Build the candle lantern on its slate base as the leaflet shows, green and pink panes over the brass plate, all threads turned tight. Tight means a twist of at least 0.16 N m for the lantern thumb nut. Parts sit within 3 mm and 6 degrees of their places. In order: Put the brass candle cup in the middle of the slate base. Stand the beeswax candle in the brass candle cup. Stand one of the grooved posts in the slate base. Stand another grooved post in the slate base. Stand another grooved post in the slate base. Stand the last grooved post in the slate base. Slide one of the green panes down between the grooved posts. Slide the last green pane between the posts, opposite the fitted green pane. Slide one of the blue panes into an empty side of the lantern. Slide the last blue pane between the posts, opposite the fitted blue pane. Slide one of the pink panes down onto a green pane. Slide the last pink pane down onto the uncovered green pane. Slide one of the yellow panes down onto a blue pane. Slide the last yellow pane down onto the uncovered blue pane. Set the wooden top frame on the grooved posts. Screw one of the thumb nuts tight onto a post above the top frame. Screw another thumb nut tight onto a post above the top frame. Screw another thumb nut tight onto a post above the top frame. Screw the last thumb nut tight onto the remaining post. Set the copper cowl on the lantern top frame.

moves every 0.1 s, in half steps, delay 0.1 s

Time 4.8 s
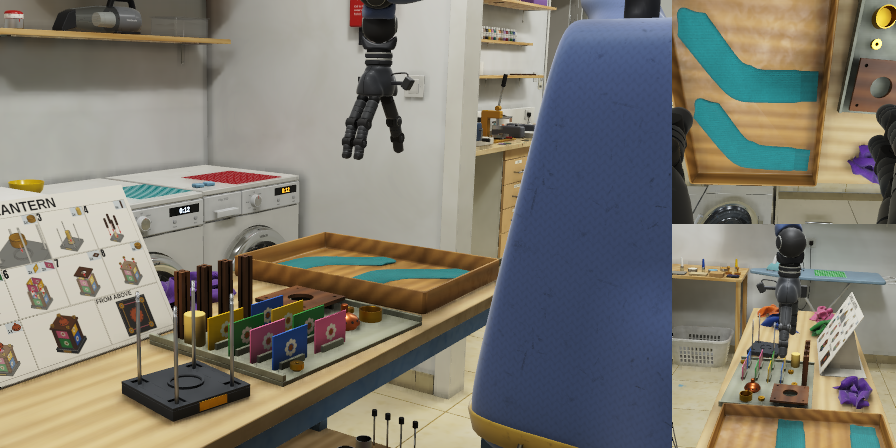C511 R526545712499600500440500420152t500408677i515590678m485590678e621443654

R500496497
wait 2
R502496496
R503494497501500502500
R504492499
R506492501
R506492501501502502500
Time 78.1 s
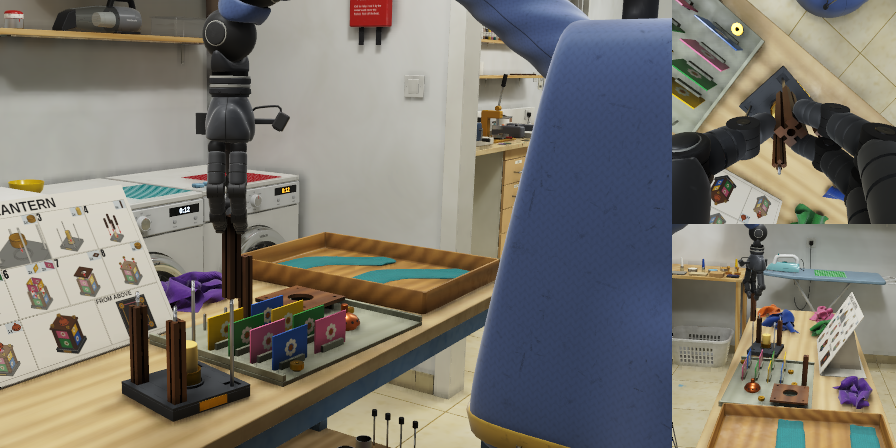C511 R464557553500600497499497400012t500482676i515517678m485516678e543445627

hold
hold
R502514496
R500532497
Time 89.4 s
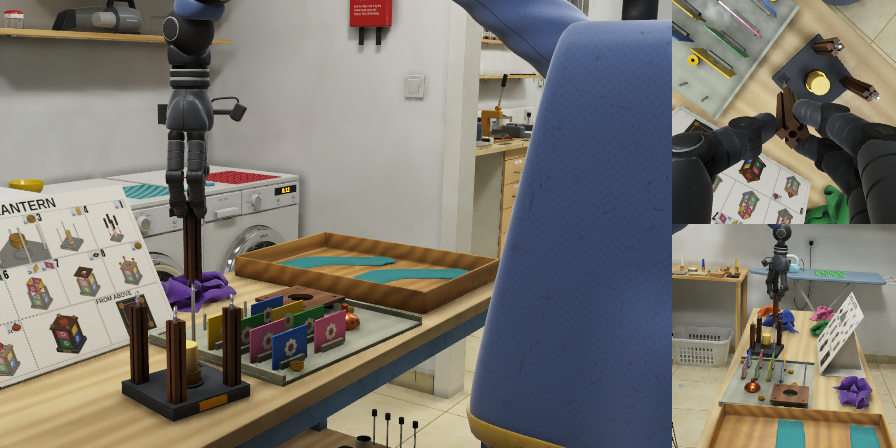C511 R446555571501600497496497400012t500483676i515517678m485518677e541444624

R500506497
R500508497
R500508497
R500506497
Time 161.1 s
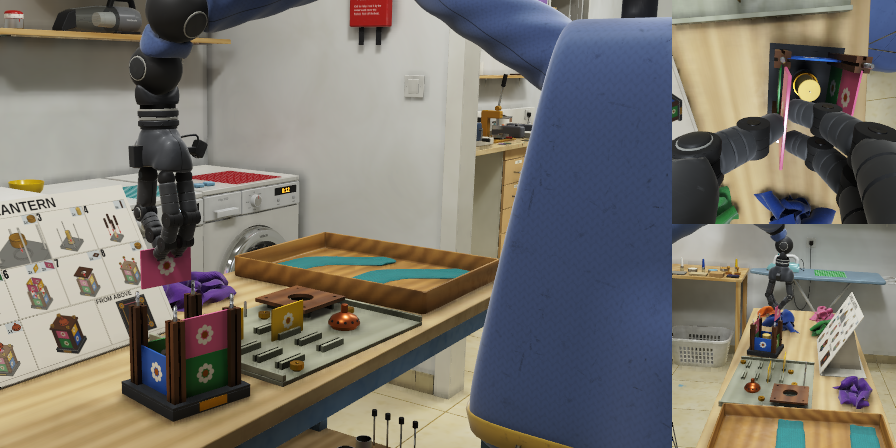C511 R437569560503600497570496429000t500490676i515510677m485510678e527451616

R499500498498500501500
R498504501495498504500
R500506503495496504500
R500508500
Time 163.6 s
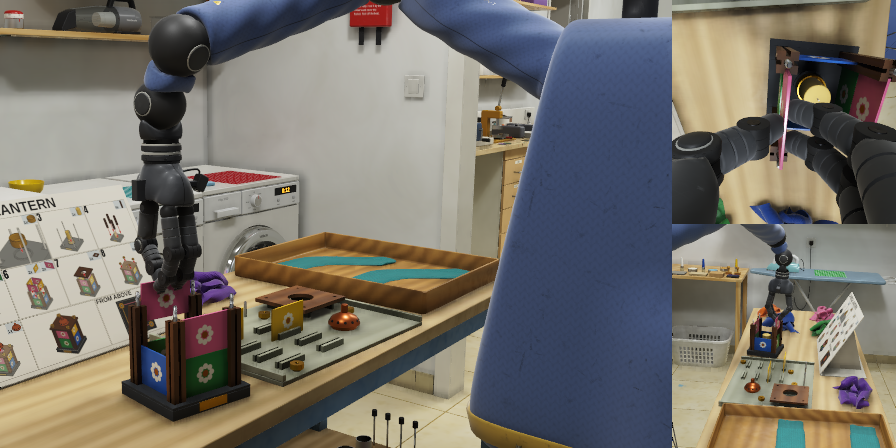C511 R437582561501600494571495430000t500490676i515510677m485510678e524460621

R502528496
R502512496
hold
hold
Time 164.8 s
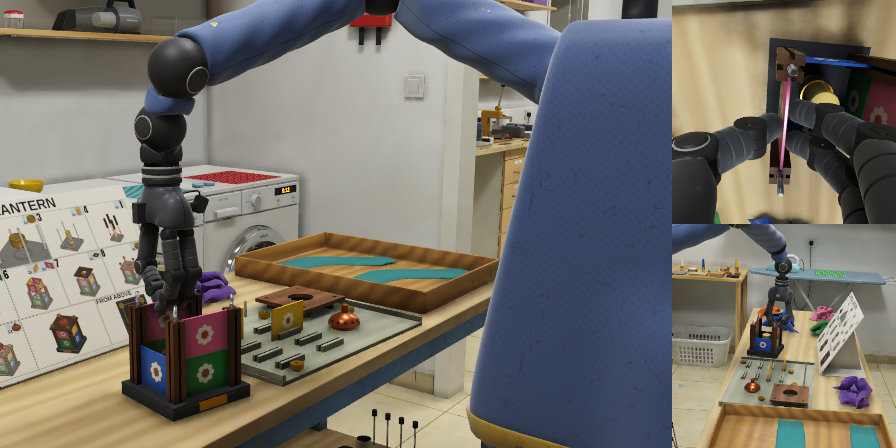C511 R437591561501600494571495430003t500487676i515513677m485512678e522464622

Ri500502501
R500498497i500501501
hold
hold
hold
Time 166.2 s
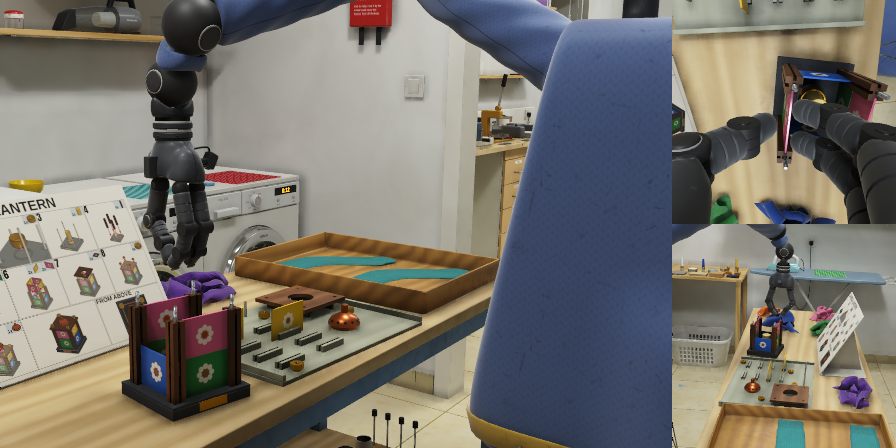C511 R441574570500600496572497431012t500482676i515516678m485517678e531454624

R539542592503492500500e539516548
R539544589504494499500e538520547
R539550589504494499500e538524547
R538554585504494502500
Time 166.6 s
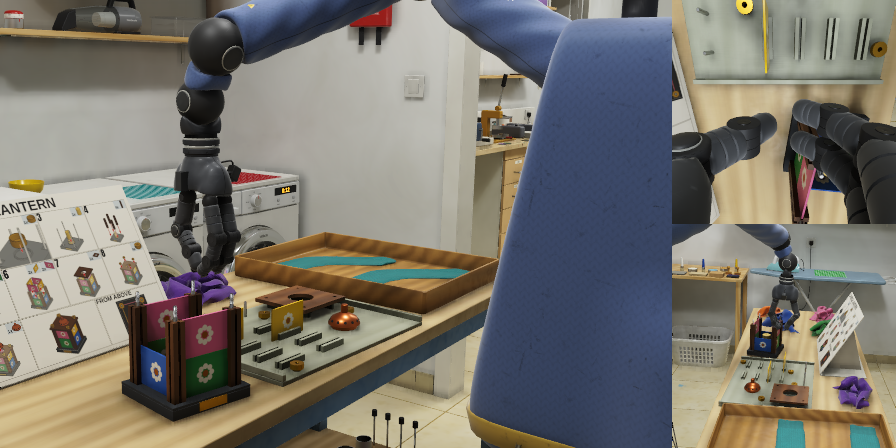C511 R449584590501600497576498435012t500482676i515516678m485517678e541456634

R532560572504494502500
R524566555503494500500
R513560528
R503546507
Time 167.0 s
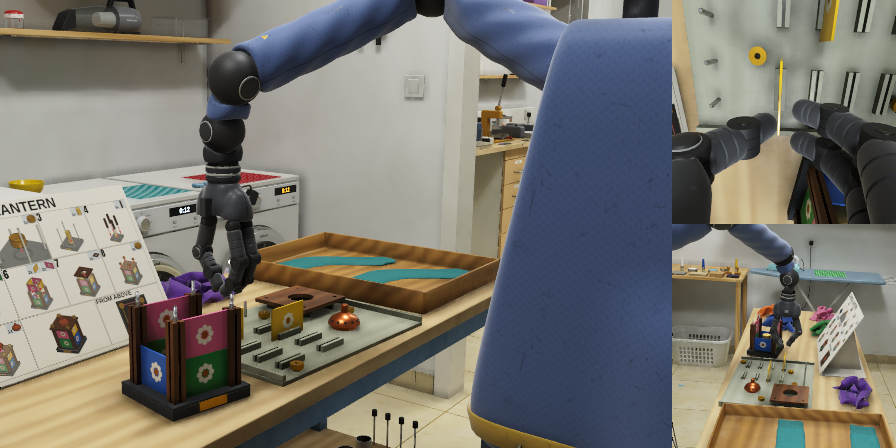C511 R455597605500600499579499438012t500482676i515516678m485517678e547463643

R502524496503500500500
hold
Re497498497
hold
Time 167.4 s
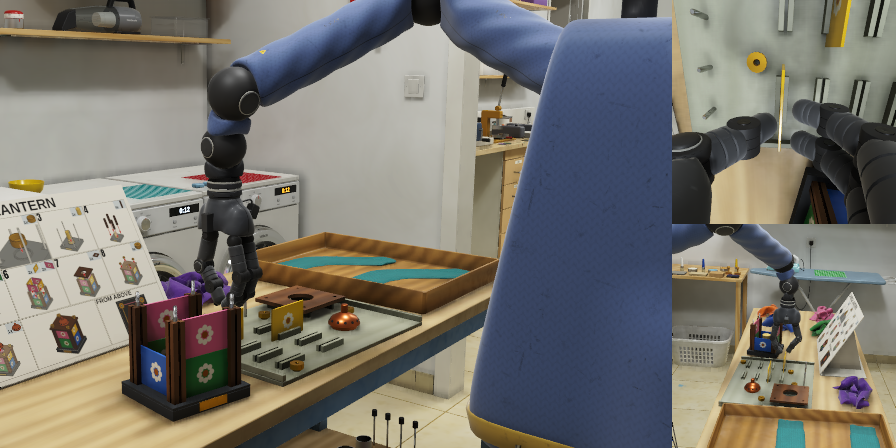C511 R455602605500600500579500438012t500482676i515516678m485517678e545467644

R500498497
R499500498
R497502500
R497508503
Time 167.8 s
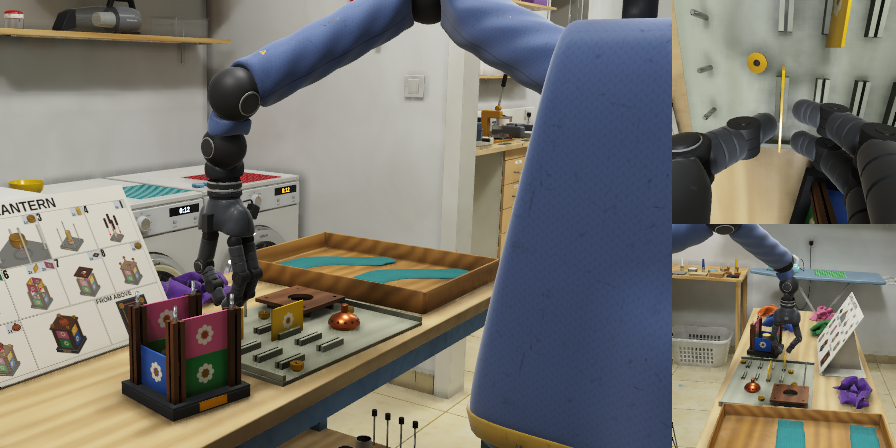C511 R455602605500600500579500438012t500482676i515516678m485517678e545466644

R497518500
R499526498
R500528497
R500524497
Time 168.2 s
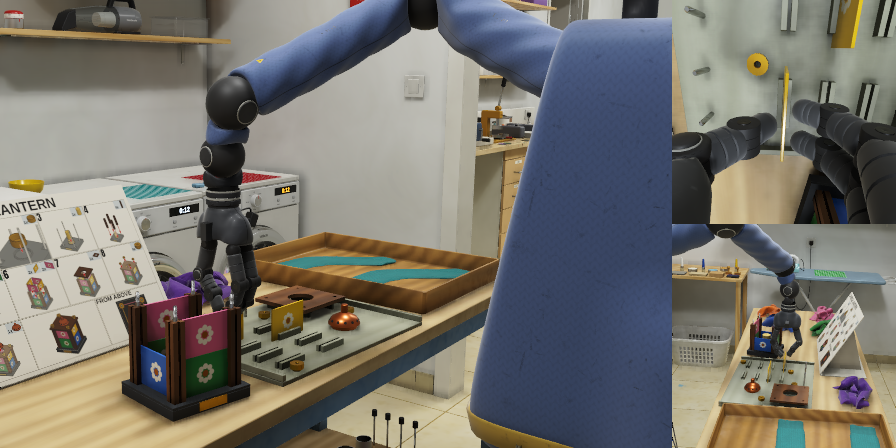C511 R454607606500600500579500438012t500482676i515516678m485517678e544469644

R500512497
hold
hold
Rt500503501i500495500m500495500
R500498497t500504501
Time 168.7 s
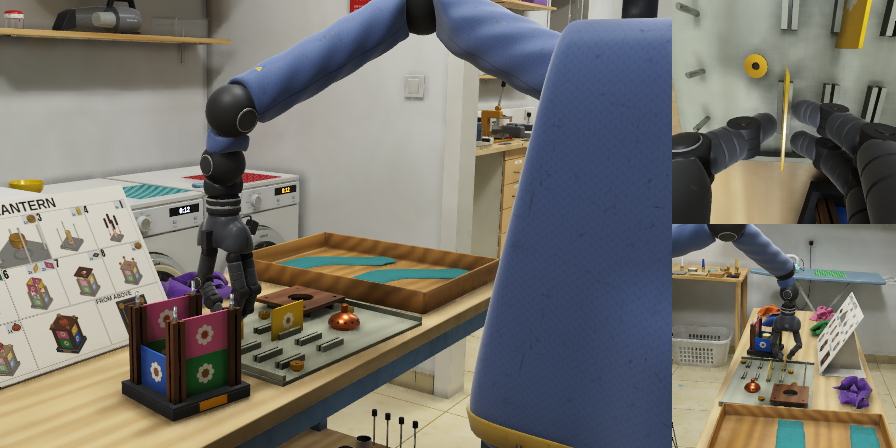C511 R454609606500600500579500438012t500482676i515516678m485517678e543471645

Rt500505500i500494500m500494500
Rt500506500i500494500m500494500
R500494497t500506500i500495500m500494500
R500478497t500505498i500496498m500496498
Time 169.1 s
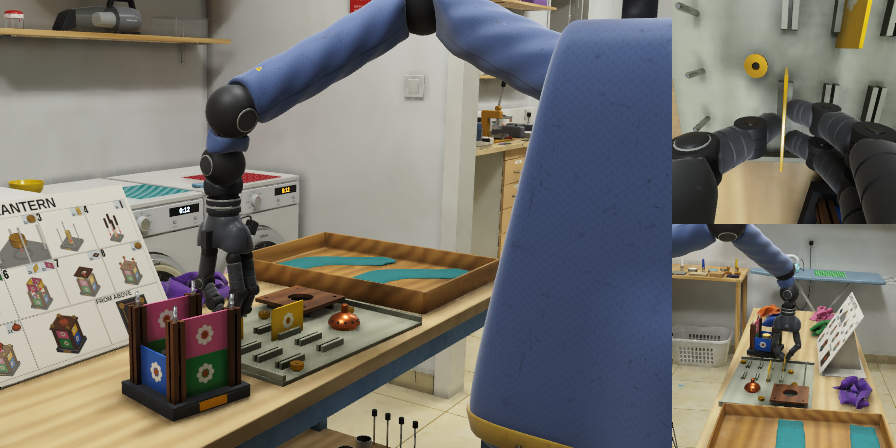C511 R454609606500600500579500438000t500488677i515510679m485511679e543471645

R500458497t500511494i500492495m500492495e509476495
R500430497t500515492i500488494m500489494e517460492
R500410497e525450490
R502398496500496500500t500514493i500488495m500488495e527448486
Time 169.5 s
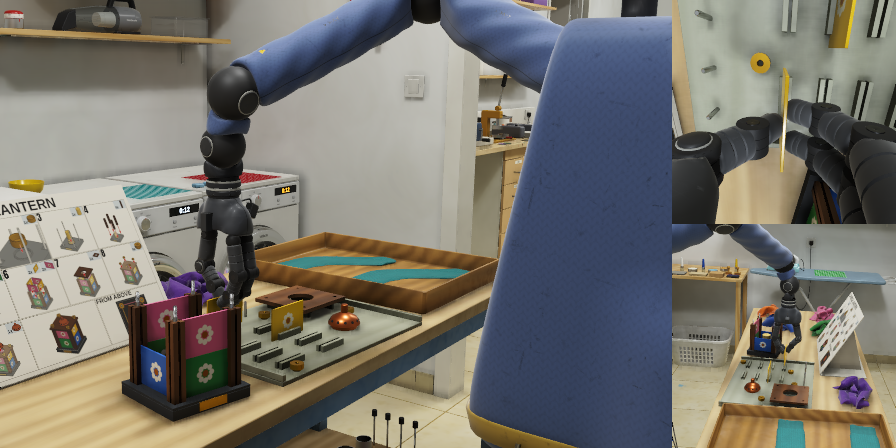C511 R454599606500600500579500438000t500489676i515510678m485510678e545466644

R499396493500492500500e523446481
R493410475499478498500
R487426452500462497500
R482442433500454497500
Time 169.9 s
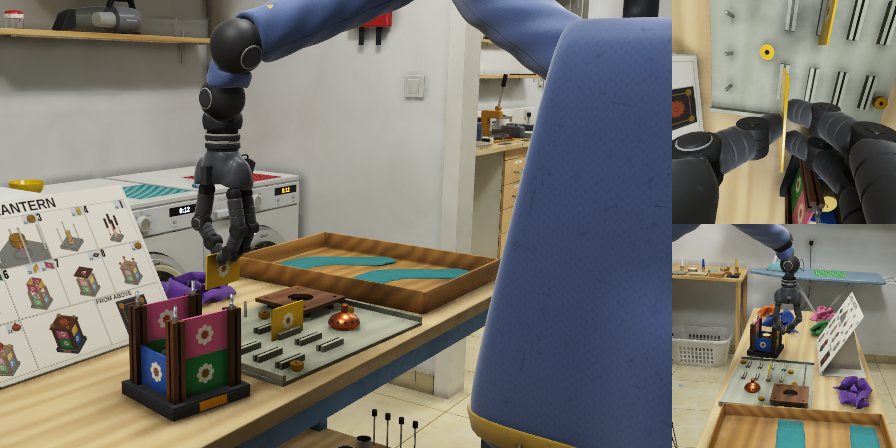C511 R454580603500600499585500448000t500490676i515509678m485510678e550454640

R480450424500452497500
R480456424499452498500e469464445
R480460421499452498500
R480462421499452498500
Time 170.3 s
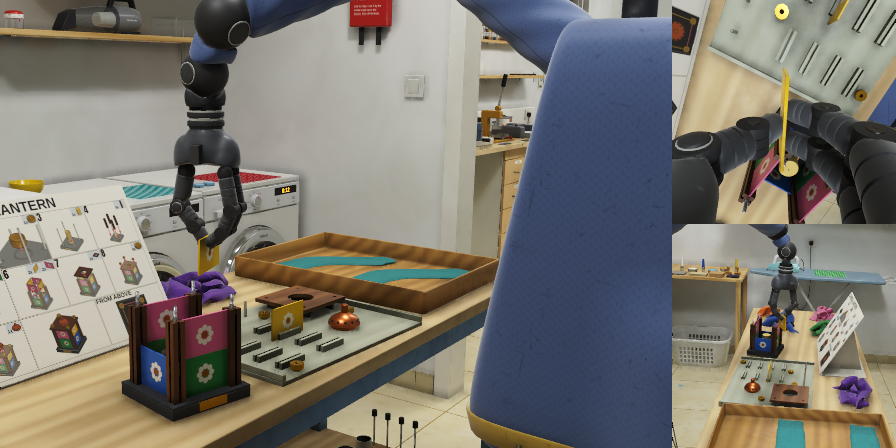C511 R450571590501600500597499476000t500490676i515509678m485510678e545445629

R479462420499452498500
R479462420500452500500
R479462420500452500500e471468436
R480464418499452498500
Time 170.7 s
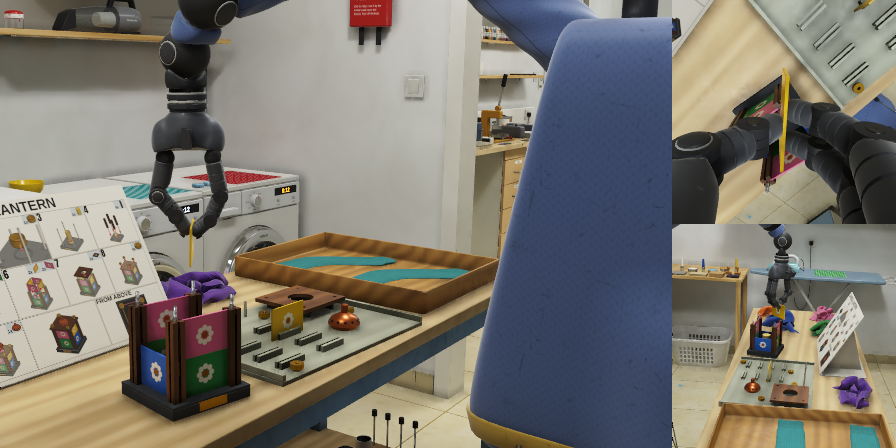C511 R445563573502600500599498510000t500490676i515509678m485510678e539438617

R479462417500452497500
R477466418500452500500
R477472418500452500500
R480486421500452500500
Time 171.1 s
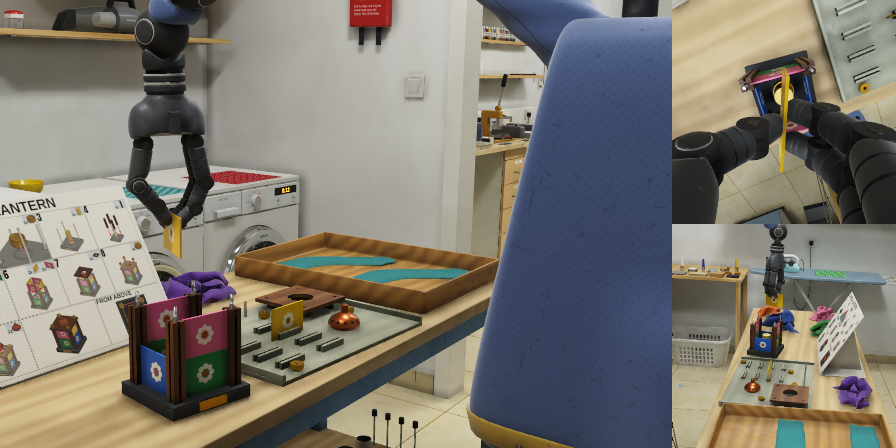C511 R440556555502600502588497548000t500490676i515509678m485510678e534431602

R481506425500456500500e467494437
R488540450500470500500
R496568480
R502570499
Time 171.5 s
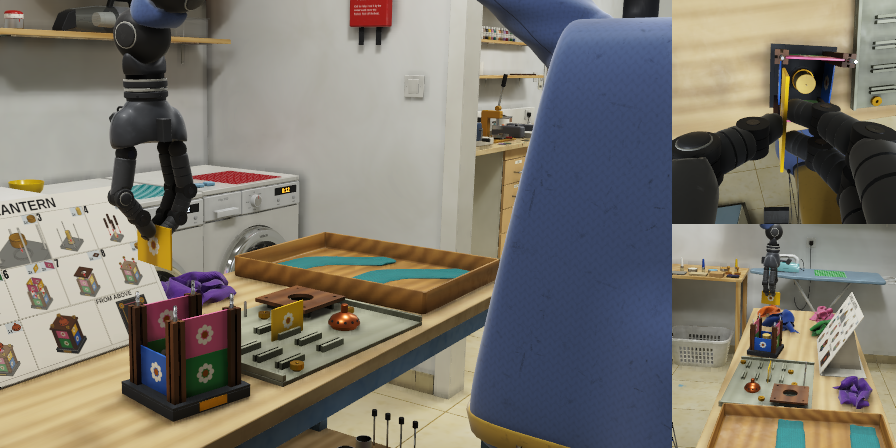C511 R437560542502600503572496569000t500490676i515509678m485510678e528430590

R501552502
R502524499500500500500
hold
hold
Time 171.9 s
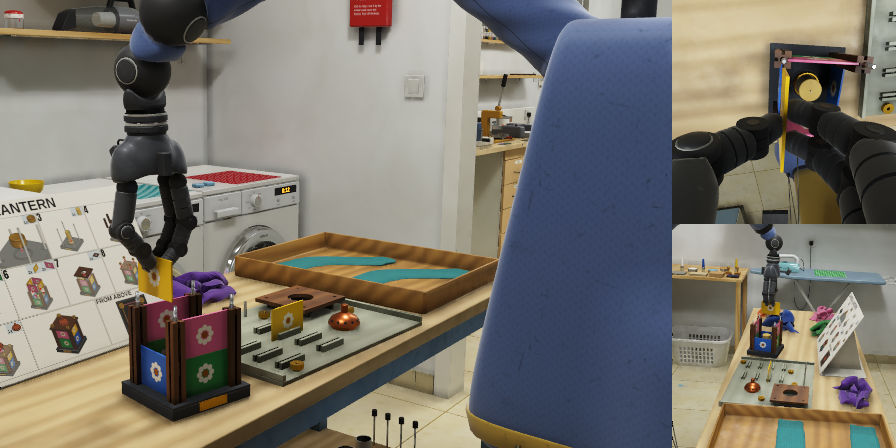C511 R437570543503600503572496569000t500490676i515509678m485510678e523436592

hold
hold
R500502497501500502500
R500504497
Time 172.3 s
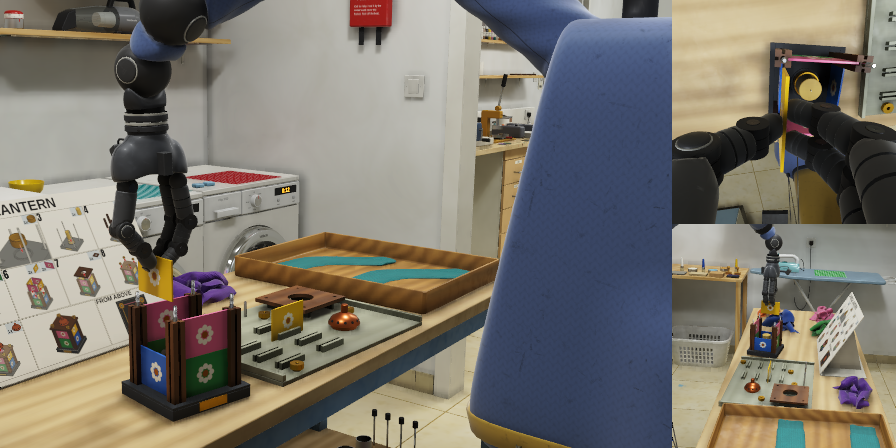C511 R437569543503600503572496569000t500490676i515509678m485510678e523436592

R500506497
R500508497
R500510497
R500510497
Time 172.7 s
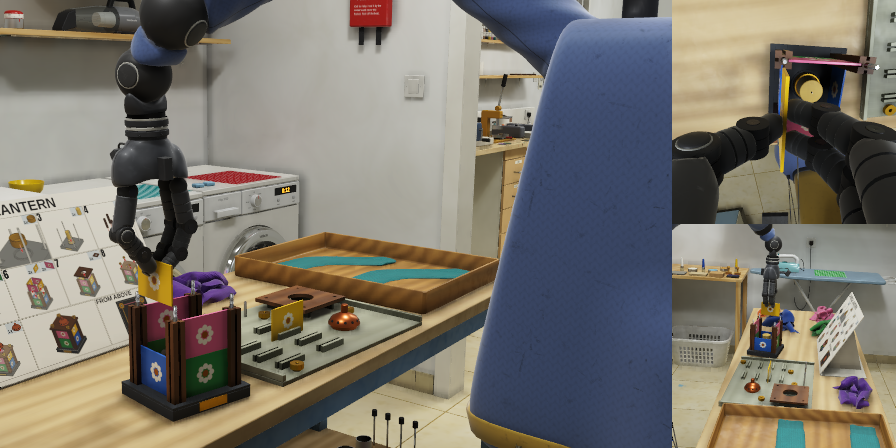C511 R437571543502600503572496569000t500490676i515509678m485510678e523437592

R500508497
R502508496
R502510496
R502510496
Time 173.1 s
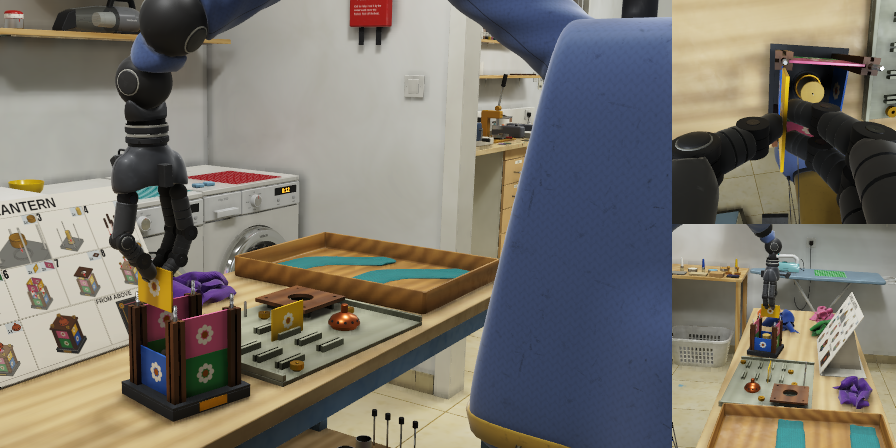C511 R437574543502600503572496569000t500490676i515509678m485510678e522438593

R500510497
R500510497
R500510497
R500508497
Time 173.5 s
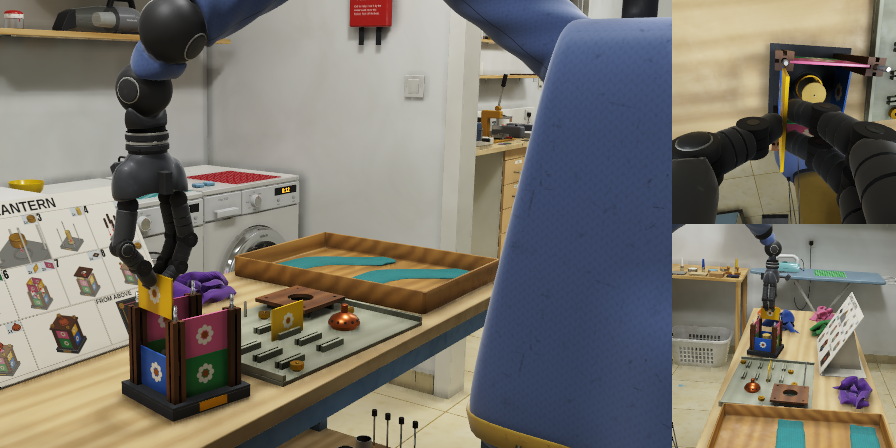C511 R437576543502600503572496569000t500490676i515509678m485510678e521439593

R500508497
R500508497
hold
hold
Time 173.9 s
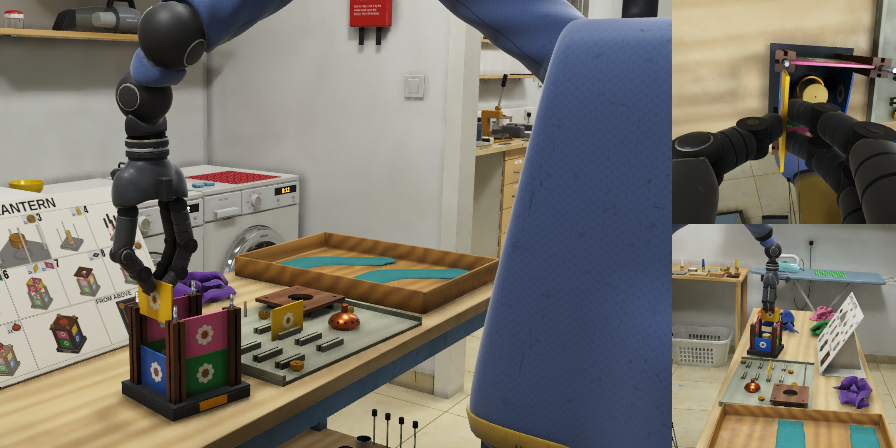C511 R437578543502600503572496569000t500490676i515509678m485510678e520441593

R503498497
hold
R500502497
R500514497
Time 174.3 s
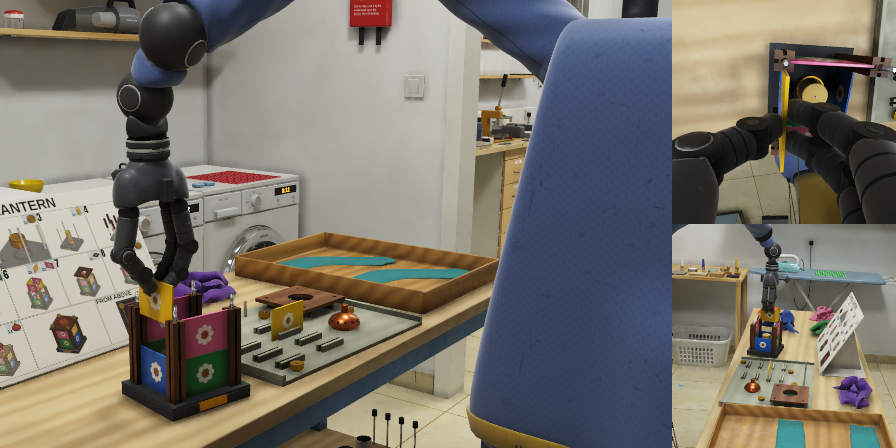C511 R437579543502600503572496569000t500490676i515509678m485510678e520441594

R500530497
R500544497e480526501
R500552497
R500544497
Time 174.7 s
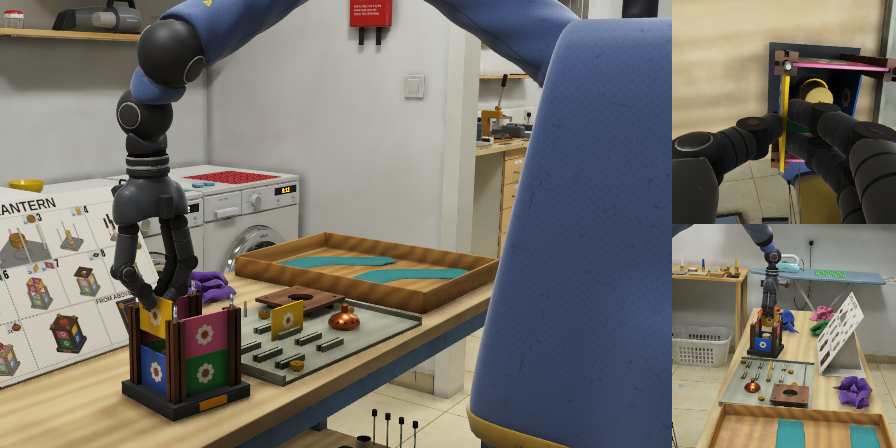C511 R437586543502600503572496569000t500490676i515509678m485510678e517444594

R502530496
R500514497
hold
hold
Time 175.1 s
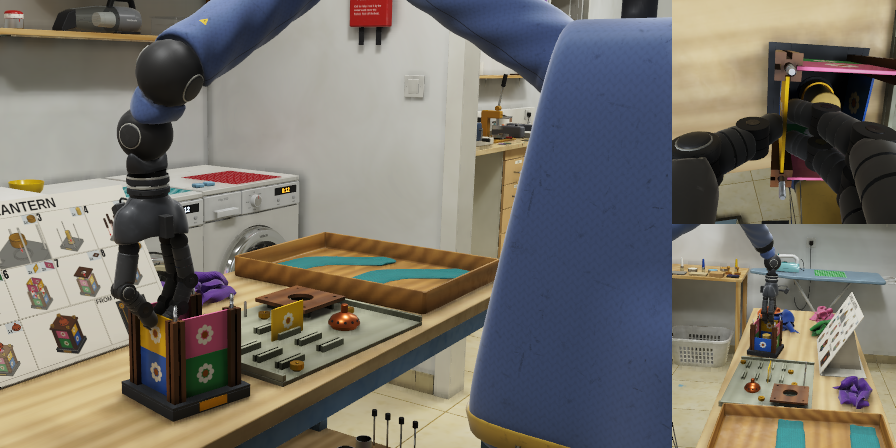C511 R437591543502600503572496569000t500490676i515509678m485510678e514448594

hold
R500498497
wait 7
Rt500510496i500491497m500492497
Rt500503499i500497499m500498499
R502500499t500499500i500501500m500501500
Rt500498500i500502500m500502500
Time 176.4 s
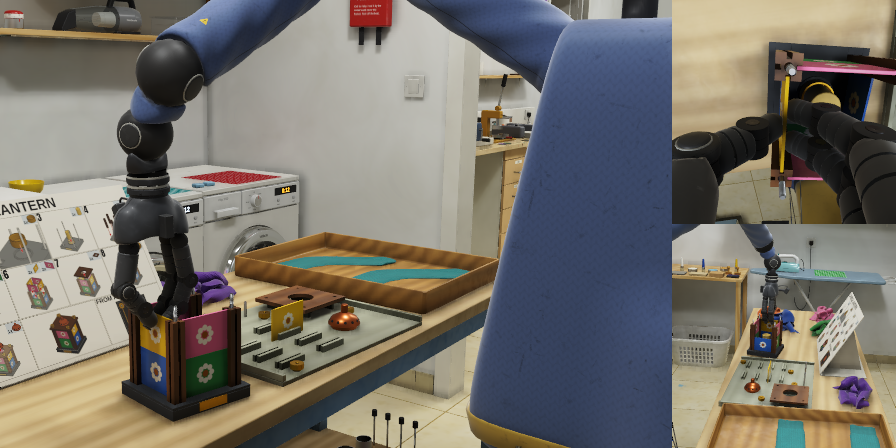C511 R437591543502600503572496569000t500489676i515510678m485510678e514448594

Rt500497500i500503500m500503500
R500500497t500496500i500505500m500504500
Rt500495500i500505500m500504500
Rm500503500
